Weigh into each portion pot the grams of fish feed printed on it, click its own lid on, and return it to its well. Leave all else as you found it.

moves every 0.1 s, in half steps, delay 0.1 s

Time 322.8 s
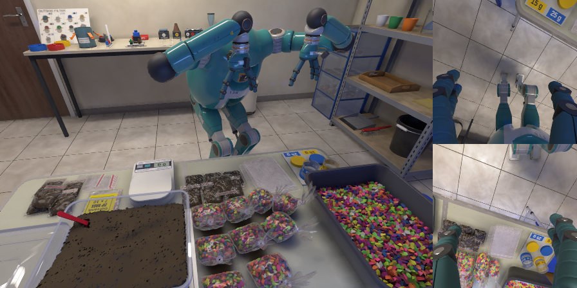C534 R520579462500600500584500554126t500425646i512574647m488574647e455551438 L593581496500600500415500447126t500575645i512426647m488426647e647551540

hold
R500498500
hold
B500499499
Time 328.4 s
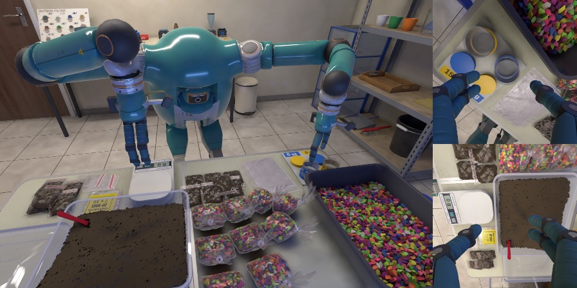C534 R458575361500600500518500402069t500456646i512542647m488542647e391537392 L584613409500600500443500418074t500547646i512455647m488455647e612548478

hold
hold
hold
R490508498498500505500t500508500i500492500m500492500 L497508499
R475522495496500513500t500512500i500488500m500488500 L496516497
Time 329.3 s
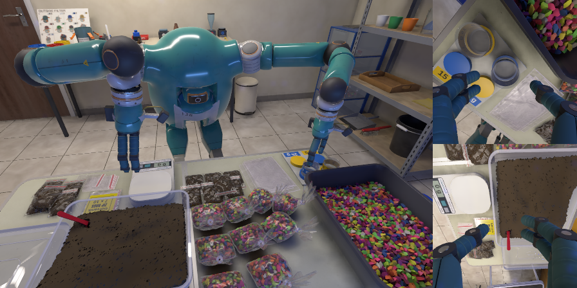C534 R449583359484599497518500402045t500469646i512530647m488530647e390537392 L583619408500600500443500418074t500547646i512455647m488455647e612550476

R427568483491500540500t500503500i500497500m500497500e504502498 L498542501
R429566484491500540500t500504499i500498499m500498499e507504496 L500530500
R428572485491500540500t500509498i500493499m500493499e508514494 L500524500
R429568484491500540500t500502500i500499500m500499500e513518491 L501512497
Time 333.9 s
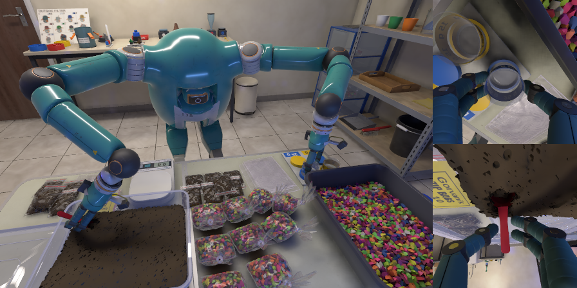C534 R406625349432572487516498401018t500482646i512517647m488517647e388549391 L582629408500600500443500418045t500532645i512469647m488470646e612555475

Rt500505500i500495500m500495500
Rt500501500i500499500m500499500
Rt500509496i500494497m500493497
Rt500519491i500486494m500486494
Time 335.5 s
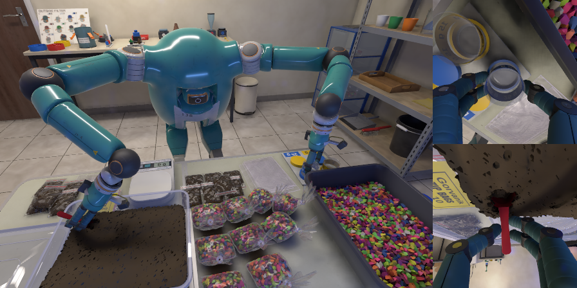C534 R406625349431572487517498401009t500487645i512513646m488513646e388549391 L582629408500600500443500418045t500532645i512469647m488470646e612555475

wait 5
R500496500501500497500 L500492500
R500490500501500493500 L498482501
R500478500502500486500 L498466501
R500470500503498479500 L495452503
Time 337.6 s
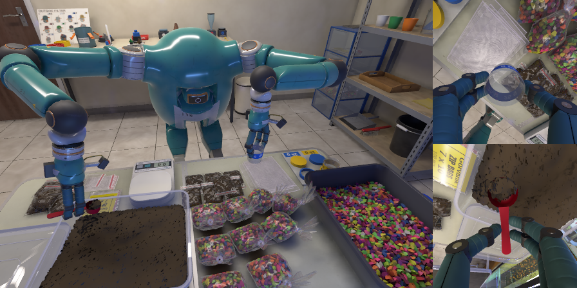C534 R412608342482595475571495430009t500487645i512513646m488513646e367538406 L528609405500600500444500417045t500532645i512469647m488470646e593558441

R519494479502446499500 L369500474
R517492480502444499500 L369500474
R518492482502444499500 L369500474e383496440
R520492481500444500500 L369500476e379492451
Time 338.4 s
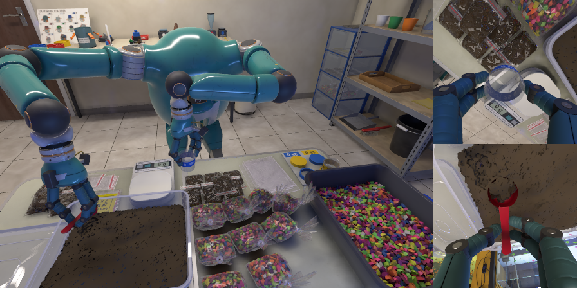C534 R422605334507596472600494504009t500487645i512513646m488513646e367539406 L472609395500600500444500417045t500532645i512469647m488470646e543559415

R534494501500444500500 L405526480
R534494501500444500500 L415530482
R536494500500444500500 L437534487
R537496502500444500500 L457534490
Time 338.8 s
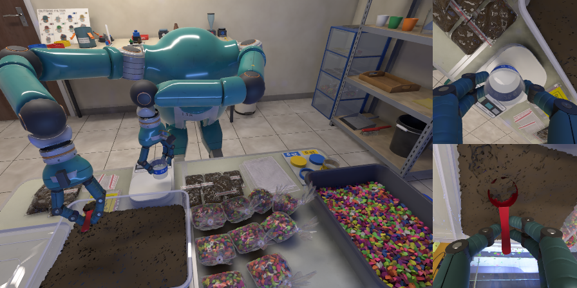C534 R429604334518596477590494544009t500487645i512513646m488513646e369540404 L451614391501600500444501417045t500532645i512469647m488470646e521560415

R536494500500444500500 L479530495
R536494500500444500500e528502479 L493526499
R534496501500448500500 L500518500
R531496500500452500500 L500510500
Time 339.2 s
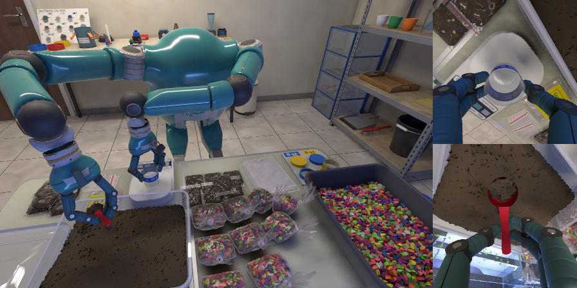C534 R437603334525596486565494576009t500487645i512513646m488513646e374541400 L445621389500600500444500417045t500532645i512469647m488470646e515563416

R522496500500462500500
R516496501500474500500
hold
R502500499
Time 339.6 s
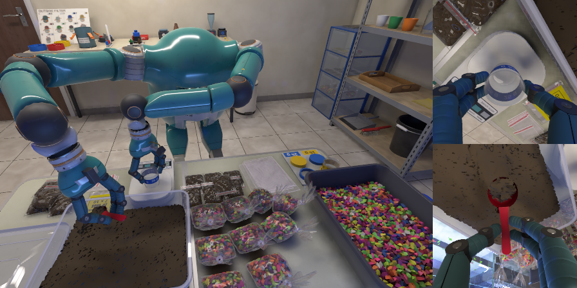C534 R442602335528596494540494591009t500487645i512513646m488513646e378542397 L445622389500600500444500417045t500532645i512469647m488470646e515563416

R499500498500500500500
hold
hold
Lt500490498i500509498m500508498
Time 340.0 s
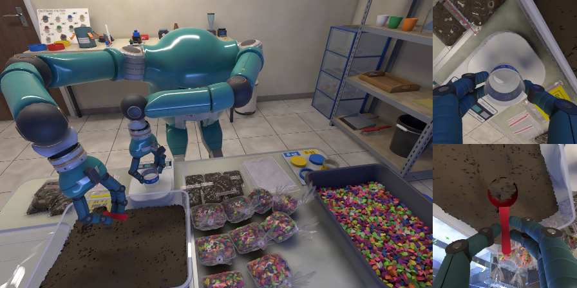C534 R443602334528596494539494592009t500487645i512513646m488513646e379543397 L445622389500600500444500417045t500532645i512469647m488470646e515563416

Lt500497500i500503500m500503500
Lt500501500i500499500m500499500
Lt500502500i500498500m500498500
Lt500503500i500496500m500496500
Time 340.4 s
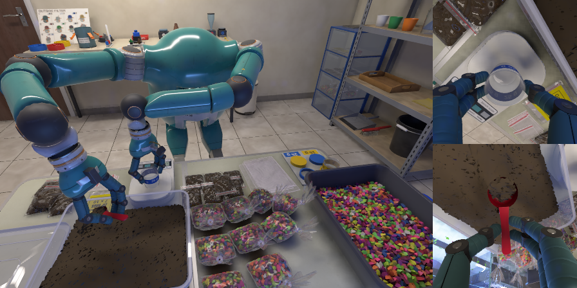C534 R443602334528596494539494592009t500487645i512513646m488513646e379543397 L445622389500600500444500417047t500534646i512469647m488469647e515563416

Lt500504500i500496500m500496500
Lt500511500i500488500m500488500
Lt500512500i500487500m500487500
Lm500489500
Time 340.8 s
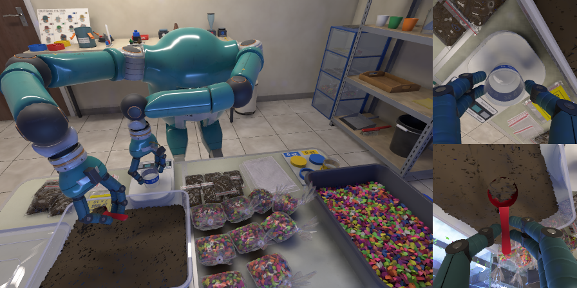C534 R443602334528596494539494592009t500487645i512513646m488513646e379543397 L445622389500600500444500417058t500539646i512463647m488464647e515563416

hold
Rt500516493m500484493
hold
hold
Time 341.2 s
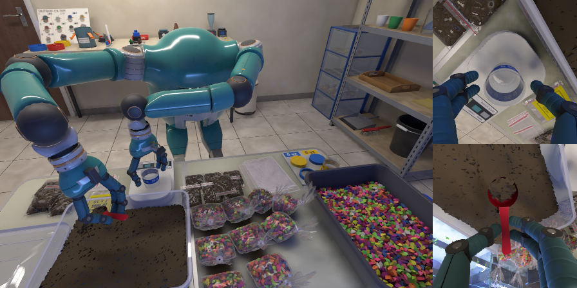C534 R443602334528596494539494592009t500487645i512513646m488513646e379543397 L445622389500600500444500417077t500548646i512453647m488454647e515563416

hold
hold
L500492500
L500480500
L503466501
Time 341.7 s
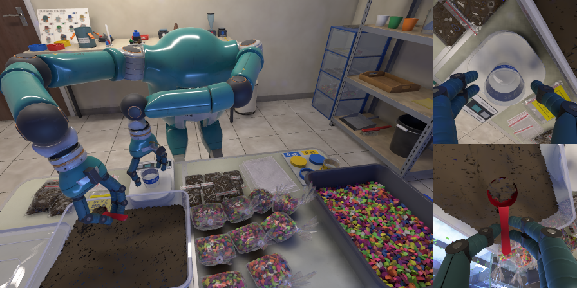C534 R443602334528596494539494592009t500487645i512513646m488513646e379543397 L445621389500600500444500417077t500548646i512453647m488453647e515563416

L511454504
L528448511
L547448517
L569454526502496499500
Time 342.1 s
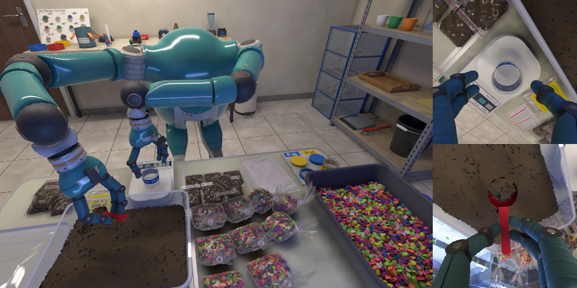C534 R443602334528596494539494592009t500487645i512513646m488513646e379543397 L448612390500600499444499417077t500548646i512453647m488453647e518558415

L588460532502490499500
L602470538502482499500
L611480543502474499500
L615486543500468500500e620478521
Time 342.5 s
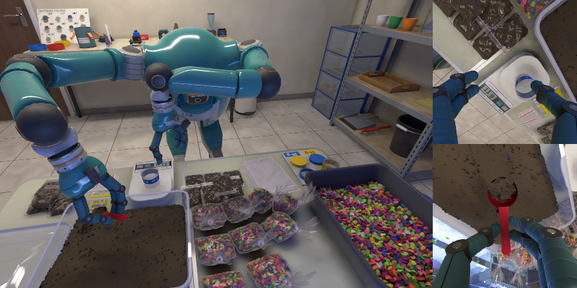C534 R443602334528596494539494592009t500487645i512513646m488513646e379543397 L465604397500600499450500414077t500548646i512453647m488453647e538556414

L618490544502464499500e623472530
L614492544502466499500e615484538
L604494542503468501500e600494544
L581494531502474499500e575494538
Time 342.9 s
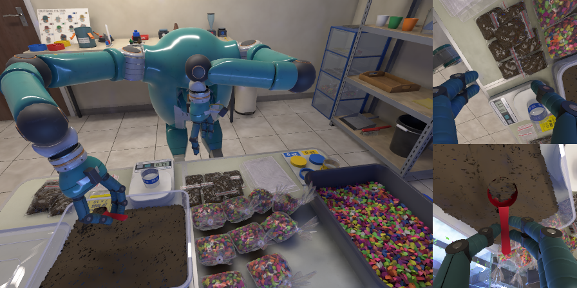C534 R443602335528596494539494592009t500487645i512513646m488513646e379543397 L490601406500600499472499404077t500548646i512453647m488453647e563552420

L553496521502484499500
L525500510502492499500
hold
L500500500
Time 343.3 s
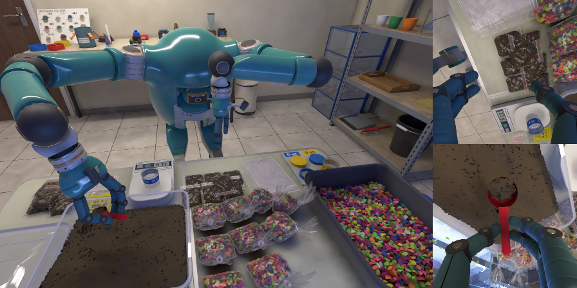C534 R443602334528596494539494592009t500487645i512513646m488513646e379542397 L503600410500600499485499401077t500548646i512453647m488453647e575551426

hold
hold
Re497510499
Re496526497 Le500498500
Re496536497
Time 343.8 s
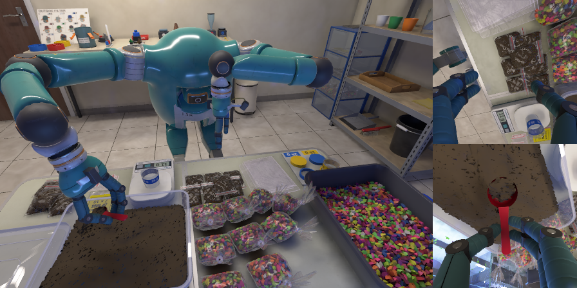C534 R443601334529596494539494592009t500487645i512513646m488513646e379543397 L503600410500600500485500401077t500548646i512453647m488453647e575551426

Re496536500
Re497540499
R500498500498500501500e501536497
Re503538496
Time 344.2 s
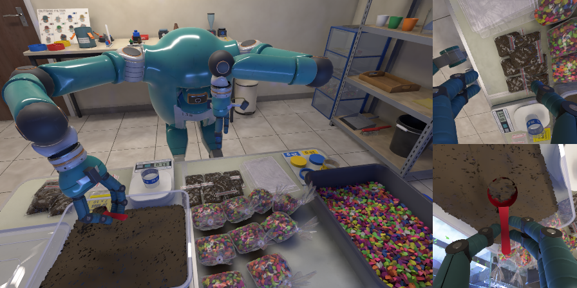C534 R443601334529596494539494592009t500487645i512513646m488513646e378551396 L503600410500600500485500401077t500548646i512453647m488453647e575551426

R499500498e504540498
R497502499e505540497
Re508542498
R498500501501500502500e513542496
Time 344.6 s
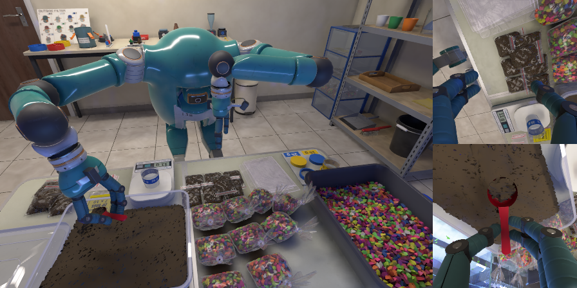C534 R443602334528596494539495592009t500487645i512513646m488513646e379559396 L503600410500600500485500401077t500548646i512453647m488453647e575551426

Re514542497
Re518542496
Re519542497
R502500504500502500500e517538498 L504500500
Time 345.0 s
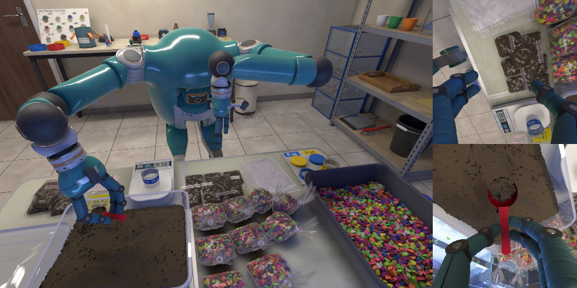C534 R443602334528596494539494592009t500487645i512513646m488513646e382568395 L503600410500600500485500401077t500548646i512453647m488453647e575551426

R506500517e500520504 L517504503500502500500
R513500534499504498500 L538508508500506500500
R523498560500506496500 L568512515500512500500
R533496584501508493500 L596518521500516500500
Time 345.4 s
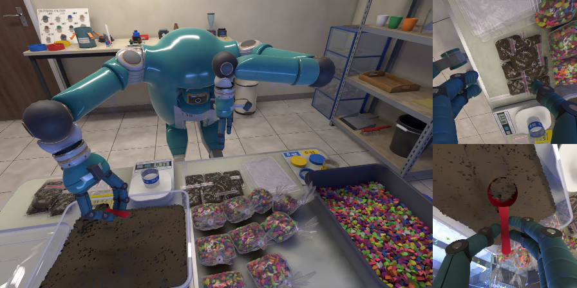C534 R444602338528596493540494591009t500487645i512513646m488513646e382574396 L506601411500600500483500401077t500548646i512453647m488453647e579552428

R541496600501510493500t500518492i500484493 L611522525500518500500
R541496605500510491500t500520490i500482492m500482492 L617524529500518500500
R538498602499508489500t500523488i500480490m500481491 L619524528502520499500
R530500597497506486500t500524487m500480490 L618522526501520497500
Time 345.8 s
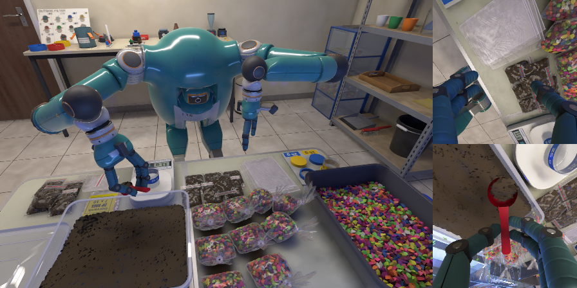C534 R452601358533594491546492588009t500487645i512512646m488513646e375578401 L529605416499600500471500404077t500548646i512453647m488453647e597553446

R521500586496504482500i500480490 L618522526499520498500e555470620
R512502577493500477500m500480491 L616524527500520500500
R502500562488498472500t500522489i500482491m500482492 L617524529500520500500
R495498547485498465500t500518492i500485493m500485494 L618522526499520498500
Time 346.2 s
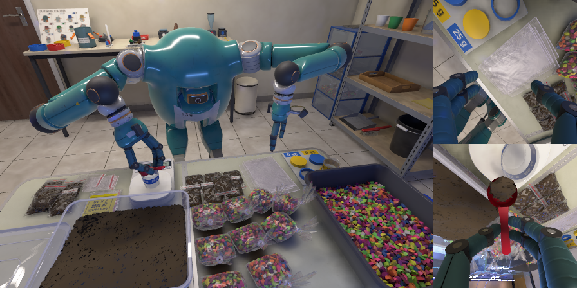C534 R457601377544588486548490587008t500487645i512512646m488512646e366582409 L554610421500600500457500410077t500548646i512453647m488453647e610548471

R488494530483498457500t500517492i500486494m500486494 L621522527499520498500
R482492518481498453500 L618522526502520499500
R477494512480500452500 L614522526502518499500
R474500511479500450500t500518491i500485493m500485493 L604520524499518498500
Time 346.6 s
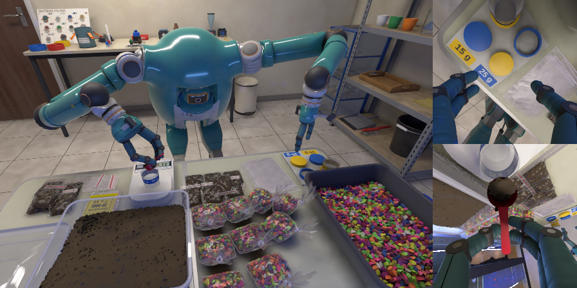C534 R455599384569569476544487589009t500487645i512512646m488513646e354591429 L580615427499600500445500416077t500548646i512453647m488453647e612540492

R470502513478500451500 L579516519499514498500
R470504513478500451500t500517492i500486494m500486494 L553510512499508498500
R472506512479500450500e547588624 L525504505500504500500
R472508512479500450500e572588614
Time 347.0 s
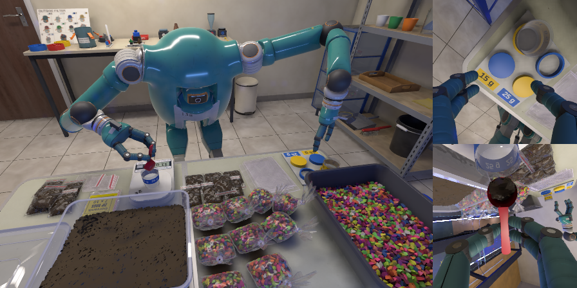C534 R450598386588534467539486591009t500486645i512512646m488513646e354609458 L597619431500600500437500422077t500548646i512453647m488453647e611535500

R470510513478500451500e598586598
R473512513478500451500e606576579 L499500498
R475512513478500451500
R477510512479500454500
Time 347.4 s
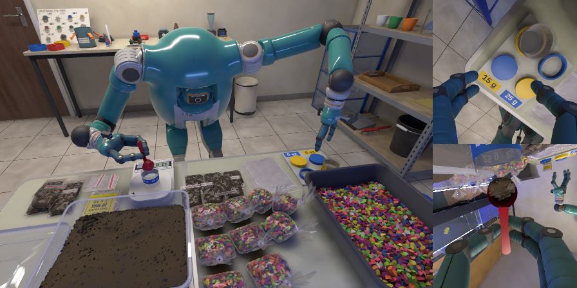C534 R444598389593494465534487593009t500486645i512512646m488513646e373627479 L598619431500600500437500423077t500548646i512453647m488453647e611535500

R482506509483498466500
R489504505489498479500e555518506
R495502503495500489500e535512503
hold
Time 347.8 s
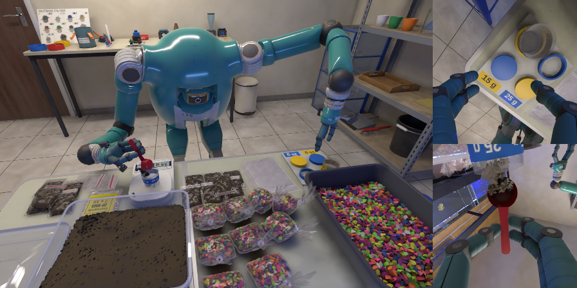C534 R439599390588466467531490594009t500486645i512512646m488513646e389634484 L598619431500600500437500423077t500548646i512453647m488453647e611535500

hold
hold
hold
hold
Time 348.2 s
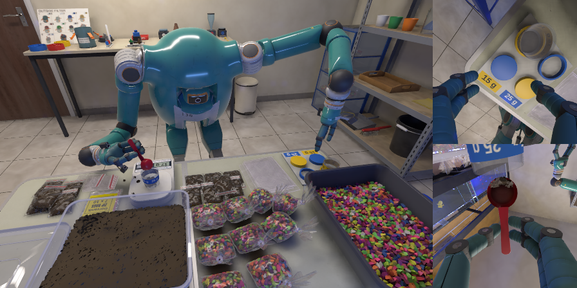C534 R439599391587464467531490594009t500486645i512512646m488513646e391635484 L598619431500600500437500423077t500548646i512453647m488453647e611535500

hold
hold
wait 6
R504492494504500507500 L500508500
R507484483509500518500 L500520500
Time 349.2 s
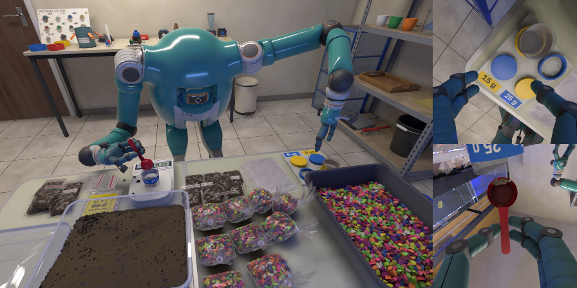C534 R439599391587464467531490594009t500486645i512512646m488513646e391635484 L598619431500600500437500423077t500548646i512453647m488453647e611535500

R514472466514500533500 L502534499
R521462449518500545500 L502544499
R528460430521500550500 L502550499
R531464415522500549500t500519491i500485493m500485494 L500552500
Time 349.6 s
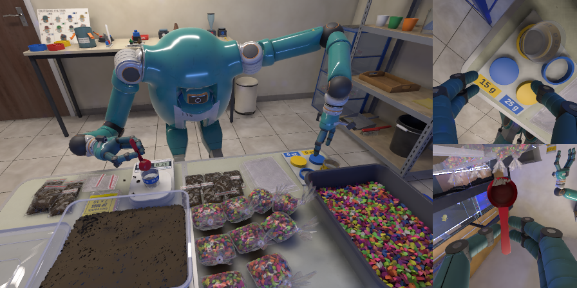C534 R443594384593488466533488594009t500486645i512512646m488513646e376629473 L598625431500600500437500423077t500548646i512453647m488453647e612538498

R538470405521502547500 L500546500
R542480401519502547500t500521490i500483493m500483493 L501538497
R548496400513502538500t500523488i500481491m500481491 L502524499
R555510399509500531500t500524487i500480491m500480491 L500514500
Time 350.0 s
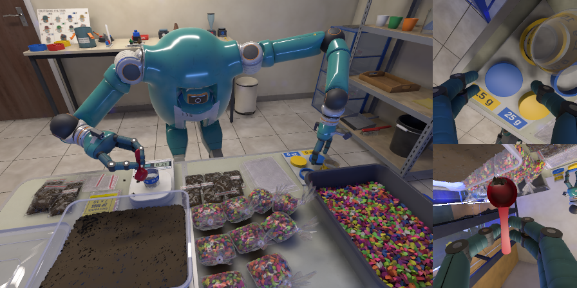C534 R451590365590527467537487592009t500487645i512512646m488513646e360609440 L599635431500600500437500423077t500548646i512453647m488453647e613542495

R561524402505498524500
R566530404503498519500 L500502500
R571536404502498517500
R572536406500496518500
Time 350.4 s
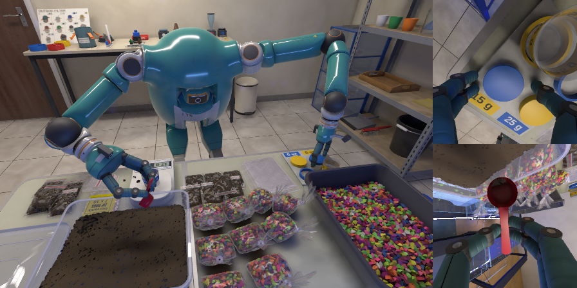C534 R463594344584545469539490592008t500487645i512512646m488513646e371599415 L599637431500600500437500423077t500548646i512453647m488453647e613543495

R570536411500496518500
R565534420502496517500
R550526439502498513500
R535524462502498508500
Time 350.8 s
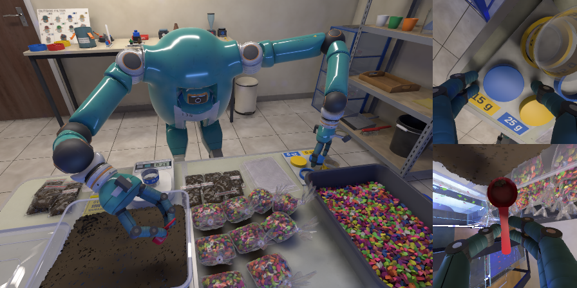C534 R477600324578556472537495593008t500487645i512512646m488513646e390593399 L599637431500600500437500423077t500548646i512453647m488453647e613543495

R519540484
R507560496t500519491i500484493m500484493
R495566503t500517492i500486494m500486494
R488558508498500501500
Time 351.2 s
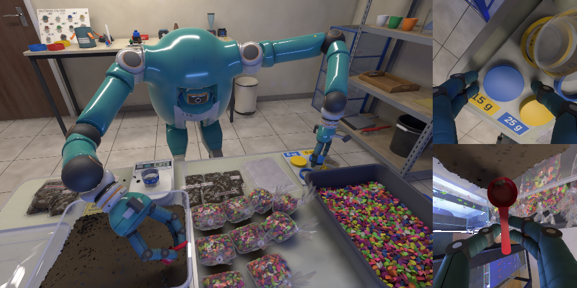C534 R481608319576559473537496593009t500487645i512512646m488513646e397593397 L599637431500600500437500423077t500548646i512453647m488453647e613543495

R487546509
R487536506
R491528504
R491526504501500502500
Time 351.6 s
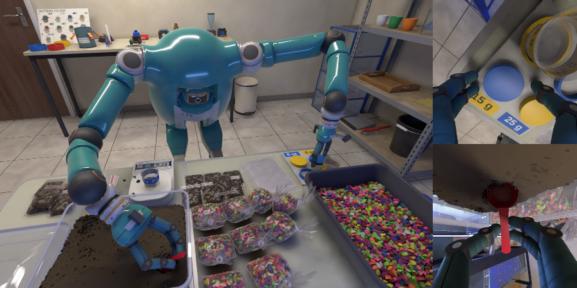C534 R479618320576559472537497593009t500487645i512512646m488513646e396598400 L599637431500600500437500423077t500548646i512453647m488453647e613543495

R483518506504500509500
R474510511509500518500
R470504513509500522500t500505498i500496499m500495499
R473504513510500524500t500494505i500504504m500504504
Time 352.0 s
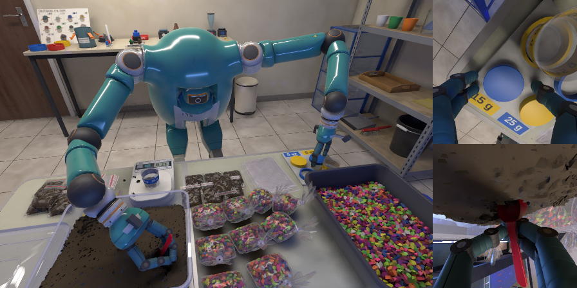C534 R475623321572565474537496593000t500497641i512504643m488504643e394598401 L599637431500600500437500423077t500548646i512453647m488453647e613543495

R484498508513500527500t500495505i500502504m500502504
R498488501515500530500t500497504i500500503m500500503
R505478497513500530500t500499500i500500501m500499500
R505482497508500516500t500511495i500491496m500491496
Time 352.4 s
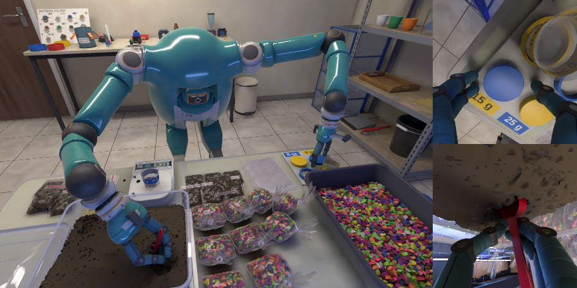C534 R471623323557580480538496592000t500492645i512507647m488507647e395591396 L599637431500600500437500423077t500548646i512453647m488453647e613543495

R502494499503500505500t500521489i500484492m500484492
Rt500524486i500481489m500481490
Rt500516491i500487493m500487493
R500500500t500509495i500492496m500492496
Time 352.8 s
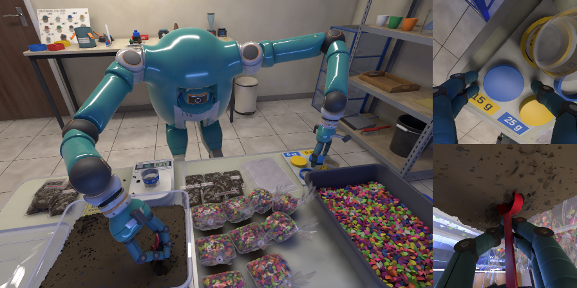C534 R471621323551584483538496592000t500499643i512502645m488502645e399587394 L599637431500600500437500423077t500548646i512453647m488453647e613543495

Rt500502499i500498499m500498499
Rt500497501i500502501m500501501
Rm500501501
Rt500498500
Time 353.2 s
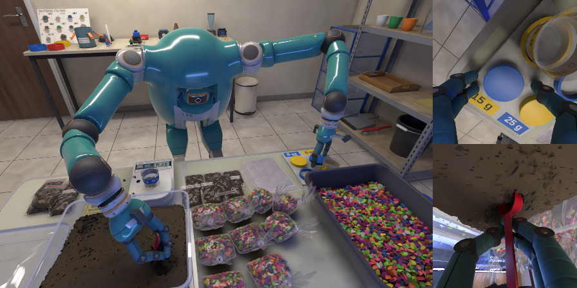C534 R471621323551584483538496592000t500497644i512504646m488504646e398587394 L599637431500600500437500423077t500548646i512453647m488453647e613543495

hold
hold
hold
hold
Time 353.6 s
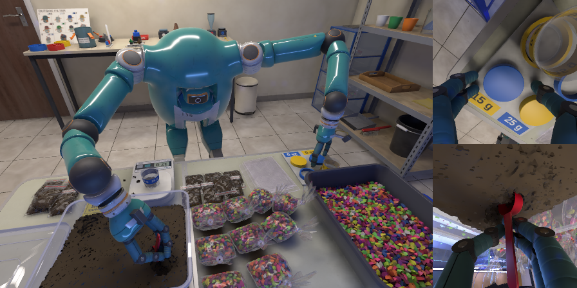C534 R471621323551584483538496592000t500495644i512504646m488504646e398587394 L599637431500600500437500423077t500548646i512453647m488453647e613543495

Ri500499500
Rt500501501
hold
Rt500501500
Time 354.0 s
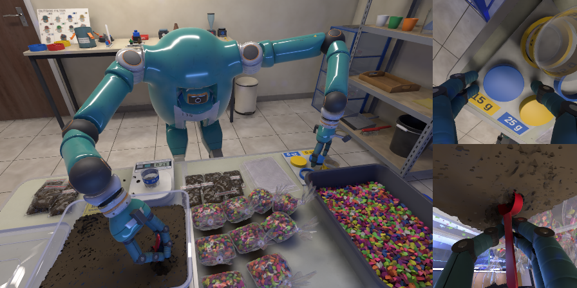C534 R471621323551584483538496592000t500495644i512504646m488504646e398587394 L599637431500600500437500423077t500548646i512453647m488453647e613543495

Rm500499499
hold
Rt500501500i500498499m500498499
hold
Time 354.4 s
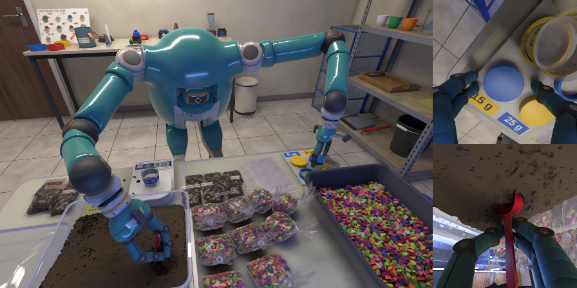C534 R471621323551584483538496592000t500496644i512504646m488504646e398587394 L599637431500600500437500423077t500548646i512453647m488453647e613543495

hold
hold
hold
hold
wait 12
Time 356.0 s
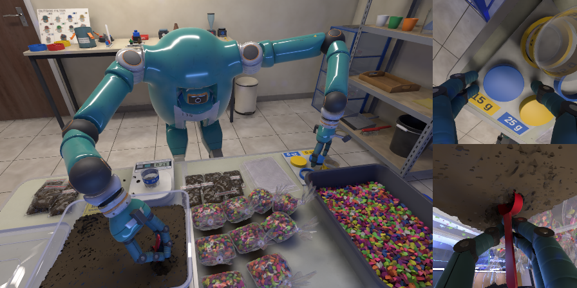C534 R471621323551584483538496592000t500496644i512504646m488504646e398587394 L599637431500600500437500423077t500548646i512453647m488453647e613543495

hold
hold
hold
hold
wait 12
